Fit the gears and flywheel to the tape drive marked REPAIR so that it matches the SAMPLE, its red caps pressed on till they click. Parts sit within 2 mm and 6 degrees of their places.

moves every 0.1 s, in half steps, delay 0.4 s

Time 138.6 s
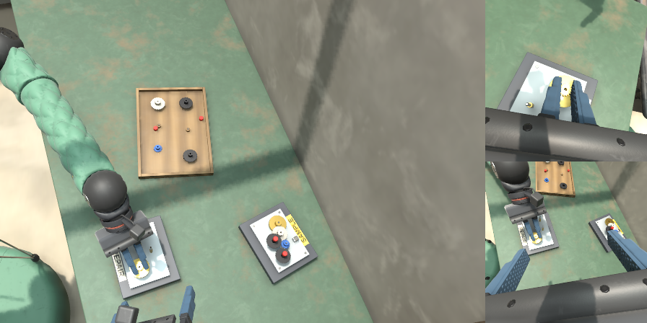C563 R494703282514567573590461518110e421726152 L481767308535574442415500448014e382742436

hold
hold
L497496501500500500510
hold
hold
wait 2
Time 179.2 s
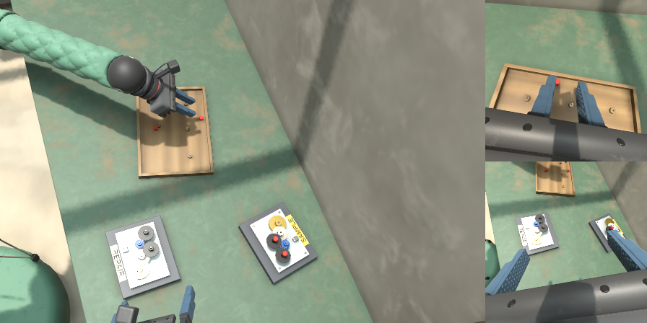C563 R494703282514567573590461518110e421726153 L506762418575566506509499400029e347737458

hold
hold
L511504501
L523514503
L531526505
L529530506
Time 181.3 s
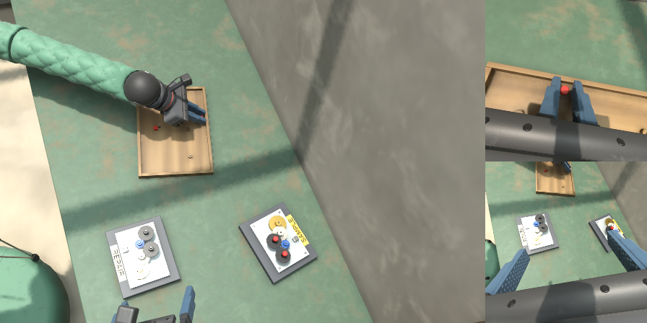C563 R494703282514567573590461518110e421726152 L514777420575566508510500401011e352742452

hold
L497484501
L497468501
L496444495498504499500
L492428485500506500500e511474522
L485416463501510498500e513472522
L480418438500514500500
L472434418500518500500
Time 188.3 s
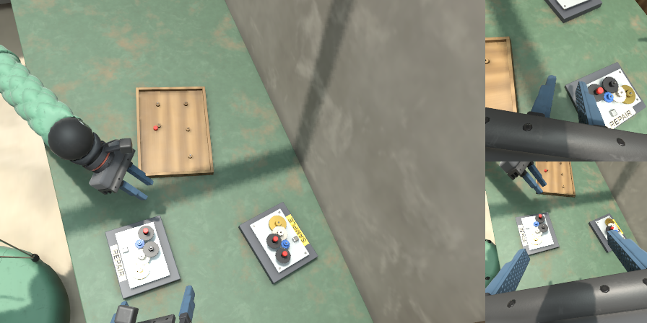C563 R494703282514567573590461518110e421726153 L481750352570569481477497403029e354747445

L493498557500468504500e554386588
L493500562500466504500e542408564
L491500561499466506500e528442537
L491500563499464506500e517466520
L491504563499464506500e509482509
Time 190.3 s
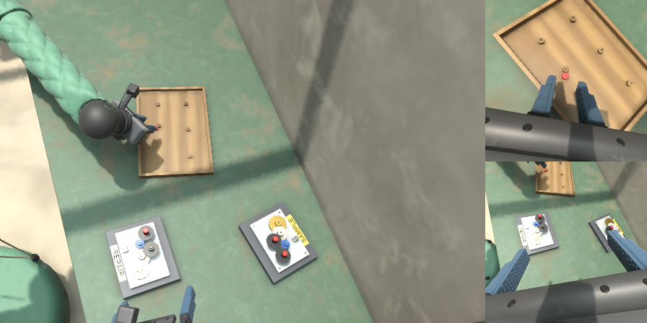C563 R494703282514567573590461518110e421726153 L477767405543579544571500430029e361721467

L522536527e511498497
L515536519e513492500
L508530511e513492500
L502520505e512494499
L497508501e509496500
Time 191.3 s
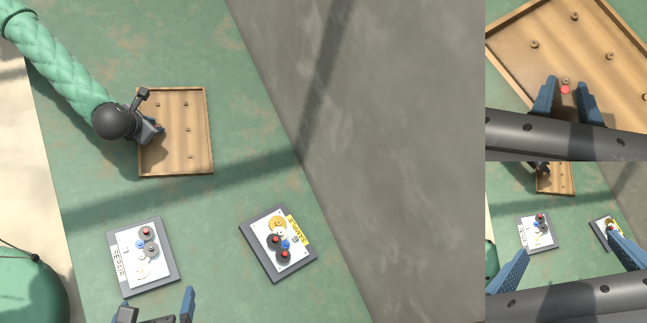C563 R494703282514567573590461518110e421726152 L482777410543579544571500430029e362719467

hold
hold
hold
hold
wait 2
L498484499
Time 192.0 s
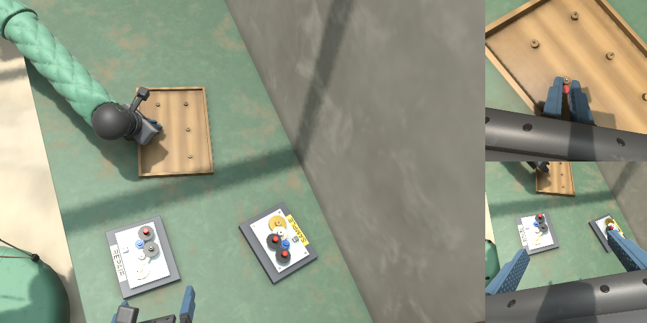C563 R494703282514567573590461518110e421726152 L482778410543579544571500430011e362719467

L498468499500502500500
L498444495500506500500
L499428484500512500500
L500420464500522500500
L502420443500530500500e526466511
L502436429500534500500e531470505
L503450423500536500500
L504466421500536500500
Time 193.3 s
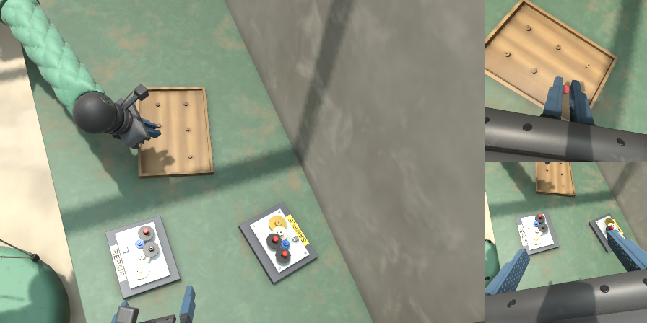C563 R494703282514567573590461518110e421726152 L483753391555579527544501410011e370710470

L501494428500536500500
L502496429500536500500
L501496427498536499500
L501498428498536499500e534490486
L501498424498536499500e540488482
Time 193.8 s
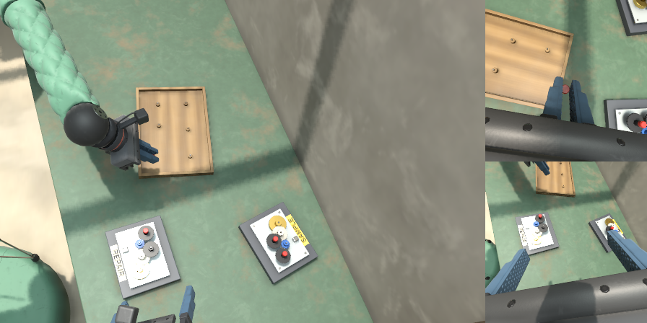C563 R494703282514567573590461518110e421726153 L484750371561579508512500401011e376707468

L502500422500536500500e544490480
L502502418500536500500e549492474
L499504414500534500500e551492470
L500506408500534500500e558496462
L501512406500532500500e558500458
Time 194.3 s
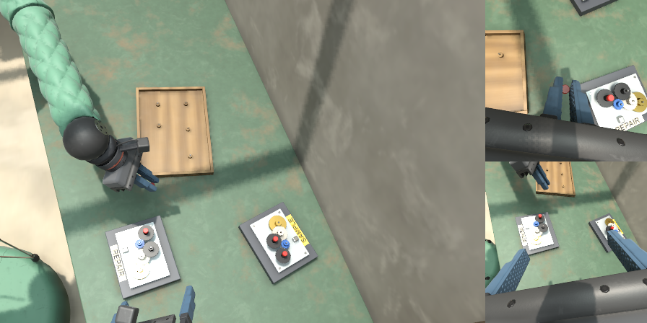C563 R494703282514567573590461518110e421726152 L485750352561579488480500402011e385705465

L501522415497526501500e550508456
L499526436497518501500
L499532463
L497526487
L496514500
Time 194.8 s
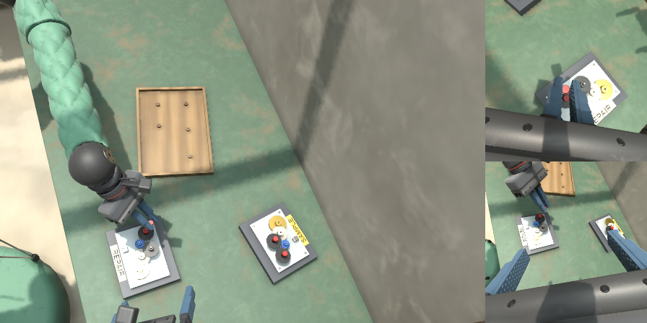C563 R494703282514567573590461518110e421726152 L486753329554579470451501413011e398704456

L496502503501500498500
hold
L498498499
hold
hold
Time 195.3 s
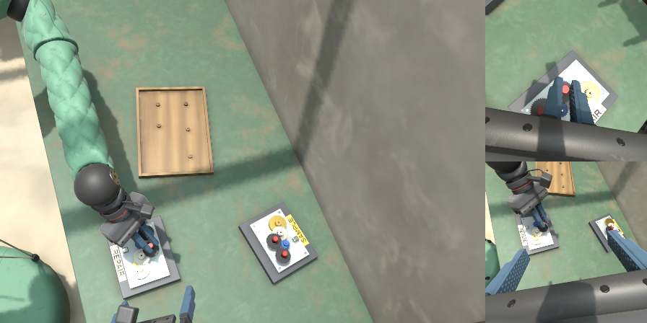C563 R494703282514567573590461518110e421726153 L487760320551579465444499417011e401708451

L497498501
L497502501
L497504501
L497506501
L497506501
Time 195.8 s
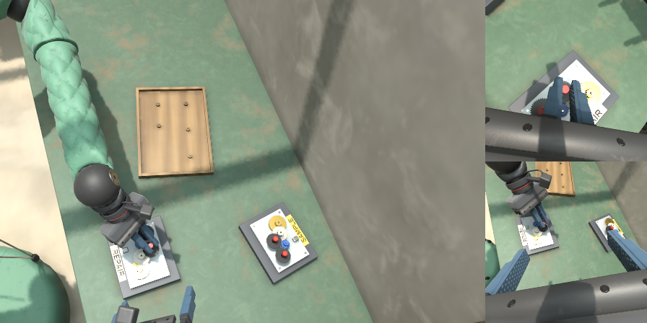C563 R494703282514567573590461518110e421726152 L487760320551579466444500417011e402708451

L497506501
L497506501
L497508501
L497508501
L497506501
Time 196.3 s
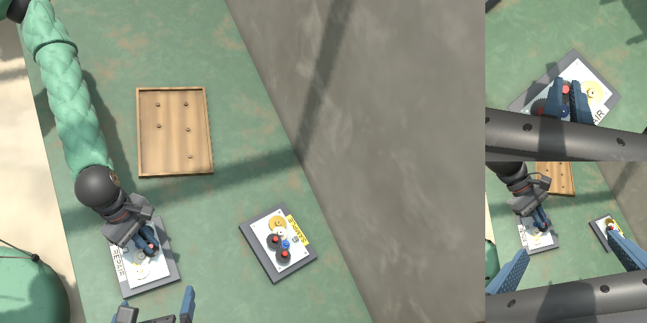C563 R494703282514567573590461518110e421726153 L487762320551579466444500417011e401709450

L497510501
L497512501
hold
hold
L497506501
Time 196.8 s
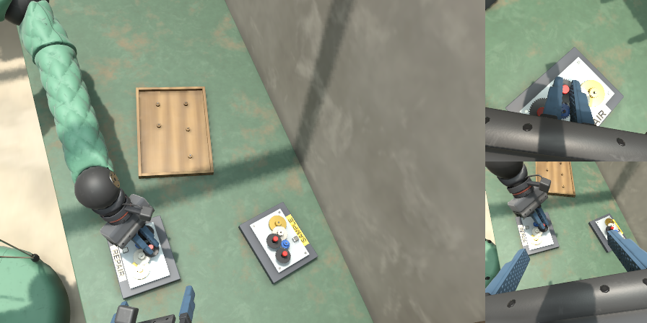C563 R494703282514567573590461518110e421726153 L487763320552578465444500417011e400711450

L497500501e513490497
L497496501e513488497
L497494501e511492497
L497492501e506496496
Le505498496
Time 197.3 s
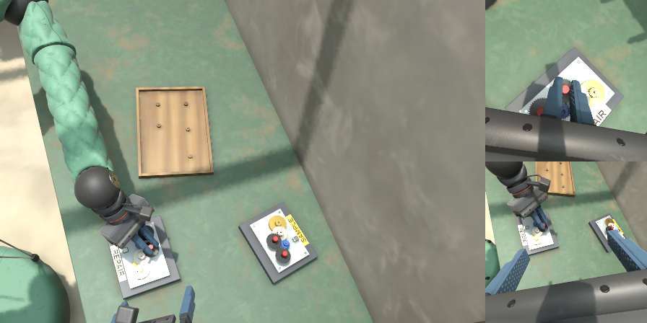C563 R494703282514567573590461518110e421726153 L487763320552578465444500417011e400711450

hold
hold
L497492501500500500510
hold
hold
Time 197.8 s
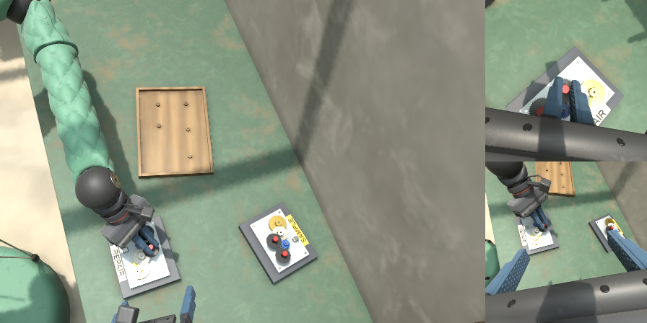C563 R494703282514567573590461518110e421726152 L487763320551579466444500417011e401710450

L497494501
L497498501
L497488501
L497472501500500500540
L491450504500500500540
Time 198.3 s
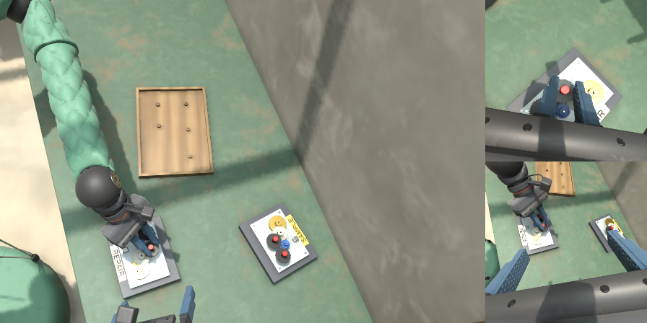C563 R494703282514567573590461518110e421726152 L487763320551579466444500417021e401709450

L481434511500500500540
L463426524500500500540e492460534
L445428537500500500529e477456545
L433436544e463460551
L430446545e454470551
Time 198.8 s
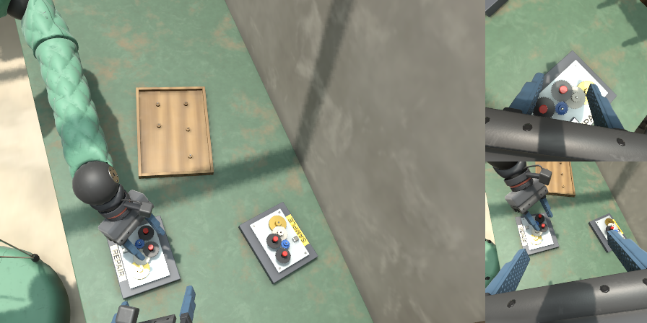C563 R494703282514567573590461518110e421726153 L486756320551579466444500417071e402707451

L436458542e455476544
L446466535e461478536
L462476526e473482527
L473484518e481486520
L484492510
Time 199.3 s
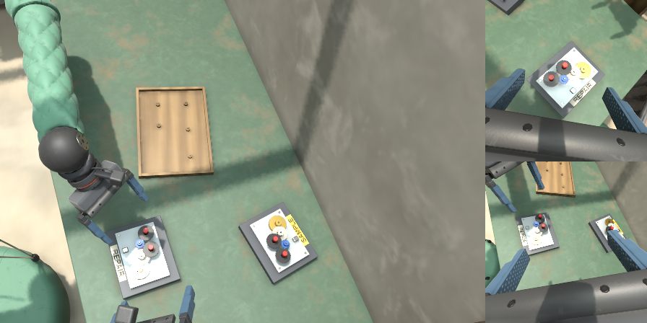C563 R494703282514567573590461518110e421726153 L471740330551579466444500417110e394697463

hold
hold
hold
hold
hold
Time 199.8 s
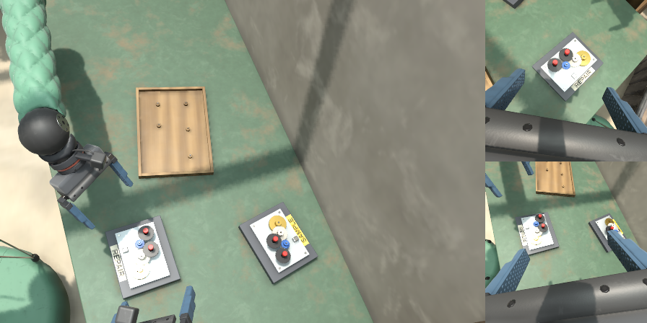C563 R494703282514567573590461518110e421726152 L464735335551579466444500417110e387694469

hold
hold
hold
hold
hold
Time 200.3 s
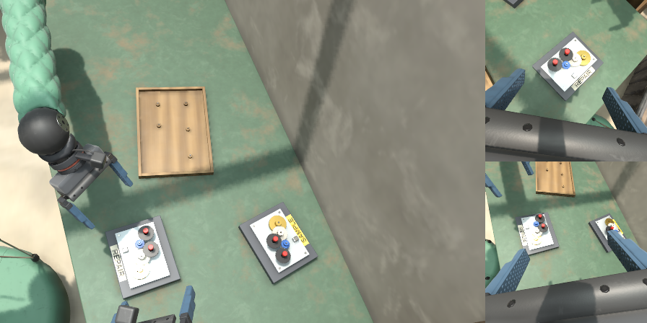C563 R494703282514567573590461518110e421726153 L464735335551579466444500417110e387694470

hold
hold
hold
hold
hold
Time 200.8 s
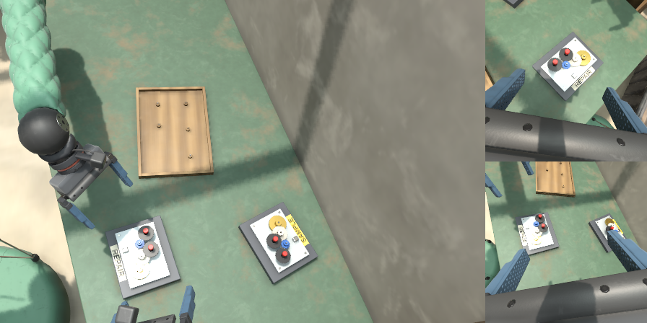C563 R494703282514567573590461518110e421726153 L464735335551579466444500417110e387694469

done
